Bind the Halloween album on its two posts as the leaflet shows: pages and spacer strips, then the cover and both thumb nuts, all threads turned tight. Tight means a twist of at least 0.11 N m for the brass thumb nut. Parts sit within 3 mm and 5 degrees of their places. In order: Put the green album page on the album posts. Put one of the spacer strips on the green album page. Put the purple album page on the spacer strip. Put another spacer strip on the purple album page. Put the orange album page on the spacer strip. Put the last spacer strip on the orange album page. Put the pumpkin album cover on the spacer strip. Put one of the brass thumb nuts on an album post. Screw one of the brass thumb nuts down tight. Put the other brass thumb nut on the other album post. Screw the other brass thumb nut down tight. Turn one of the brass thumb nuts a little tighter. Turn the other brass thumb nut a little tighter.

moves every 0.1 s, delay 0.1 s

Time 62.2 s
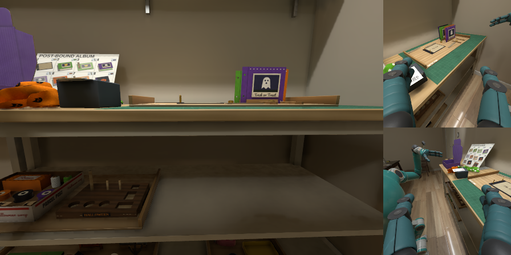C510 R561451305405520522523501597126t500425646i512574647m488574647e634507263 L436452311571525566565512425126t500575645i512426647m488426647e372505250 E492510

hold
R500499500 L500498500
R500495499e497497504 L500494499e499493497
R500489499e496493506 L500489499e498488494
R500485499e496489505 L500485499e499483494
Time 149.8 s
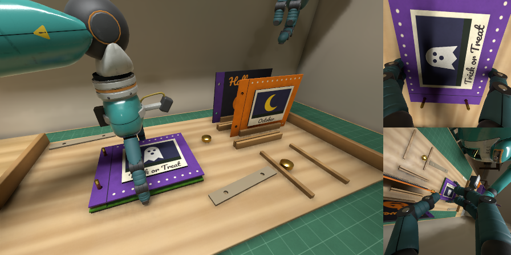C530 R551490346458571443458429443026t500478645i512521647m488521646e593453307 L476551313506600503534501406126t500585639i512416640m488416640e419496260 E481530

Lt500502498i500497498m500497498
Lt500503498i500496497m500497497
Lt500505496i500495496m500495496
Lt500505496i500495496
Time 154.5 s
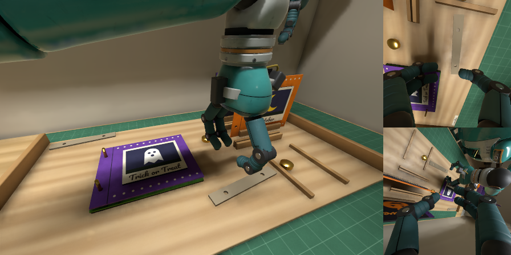C530 R551490346458571443458429443026t500478645i512521647m488521646e593453307 L522539304500600500544500410034t500527630i512476630m488476630e456490270 E481530

L517501496
L513500497500499501500
L507500498
L502500499500500500500
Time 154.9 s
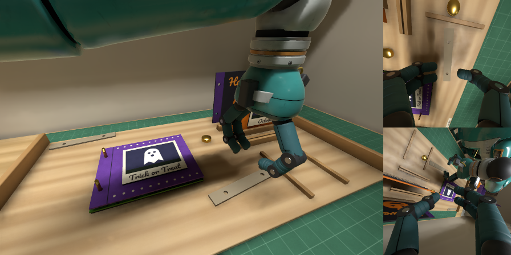C530 R551490346458571443458429443026t500478645i512521647m488521646e593453307 L529539302500600500546500411033t500526630i512475631m488475631e462489270 E481530

hold
hold
hold
hold
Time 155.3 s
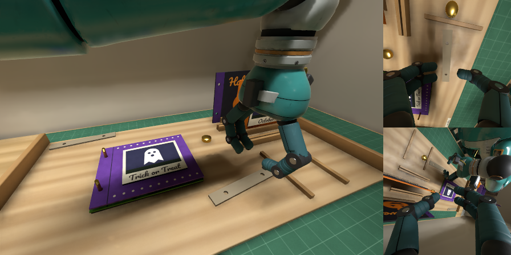C530 R551490346458571443458429443026t500478645i512521647m488521646e593453307 L529539302500600500546500411033t500526630i512475631m488475631e462489270 E481530

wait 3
L500510500
L499520500500499500500e500513495
L498524500
L498523500
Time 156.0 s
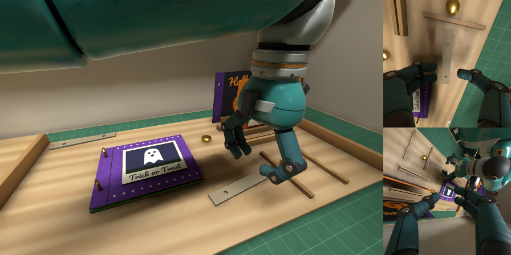C530 R551490346458571443458429443026t500478645i512521647m488521646e593454307 L528545302500600500546500411033t500526630i512475631m488475631e462493268 E481530

L499519500
L500514499
L500510499500499500500
L500508500
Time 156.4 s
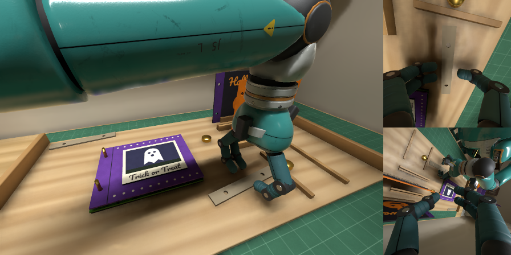C530 R551490346458571443458429443026t500478645i512521647m488521646e593453307 L528552302500600500547500411033t500526630i512475631m488475631e462495267 E481530

L500508501
L500507500
L500504500
hold
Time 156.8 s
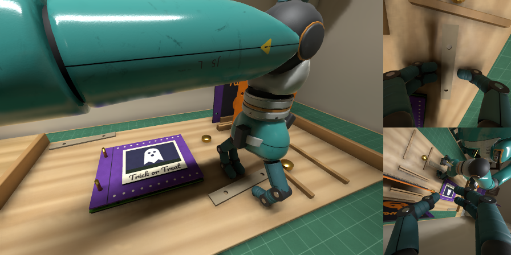C530 R551490346458571443458429443026t500478645i512521647m488521646e593453307 L528555302500600500547500412033t500526629i512475630m488475630e462496267 E481530

hold
Lt500495500i500505500m500505500
hold
hold
Li500504501m500504501
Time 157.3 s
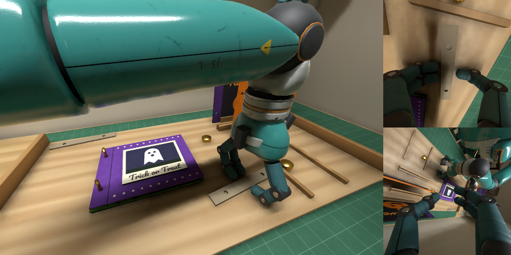C530 R551490346458571443458429443026t500478645i512521647m488521646e593453307 L528555302500600500547500412026t500522629i512479630m488479630e462496267 E481530

Lt500498501i500504501m500504501
Li500504501m500504501
Lt500497500i500505500m500505500
Lt500496500i500505500m500505500
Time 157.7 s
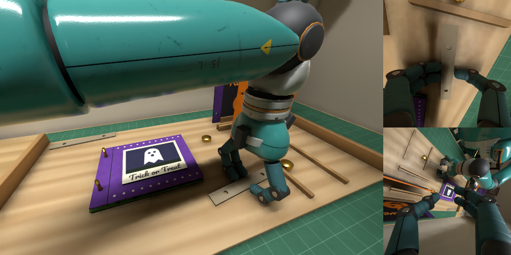C530 R551490346458571443458429443026t500478645i512521647m488521646e593453307 L528555302500600500547500412020t500520629i512483630m488483630e462496267 E481530

Lt500496500i500505500m500505500
Lt500500499i500501500m500501500
Lt500498499i500501499m500502499
Lt500498498
R501501500503498500500 L500501499t500496499i500502499m500503499
R504503501508494501500 L500499499
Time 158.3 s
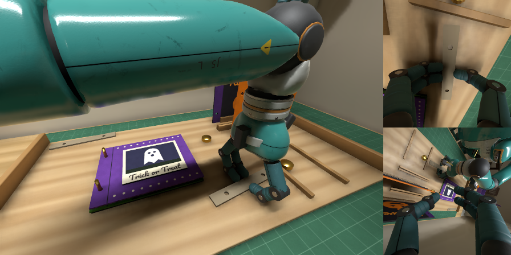C530 R551490346458571444458430443026t500478645i512521647m488521646e593453307 L528555302500600500547500412017t500519629i512485630m488485630e462496267 E481530

R506505503514490501500 L500496500
R508507504518487501500 L500493500
R508508503519484500500 L500490500
R509509503520482499500 L499487500
